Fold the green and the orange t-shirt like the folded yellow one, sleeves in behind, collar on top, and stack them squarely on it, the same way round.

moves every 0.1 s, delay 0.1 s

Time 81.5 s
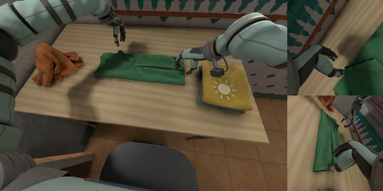C565 R536587318500600500424500565034t513516604i517563605m504563605e617548265 L467588365493597477470476407040t513487604i518434605m503434605e408538301 E508548

R499504494500486500500 L495510497
R499504494500486500500 L496511497
R499505494500487500500 L497512497
R499505495500488500500 L497512497
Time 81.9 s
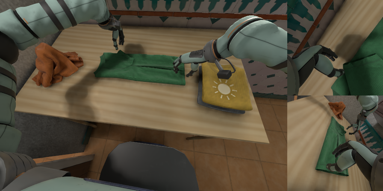C565 R536589316500600500411500546034t513516604i517563605m504563605e617550265 L465593364493597476471475408040t513487604i518434605m503434605e407540301 E508548

R500504496500489500500 L497511497
R500503497500491500500 L498509497
R499501498500495500500 L499505497
L499501498
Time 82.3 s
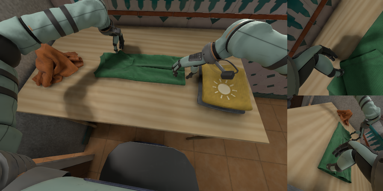C565 R536591315499600500405499531034t513516604i517563605m504563605e616553265 L464598363493597476471475408040t513487604i518434605m503434605e406543300 E508548

R500499499
R500499499500500500500
hold
L500498496
L500497493
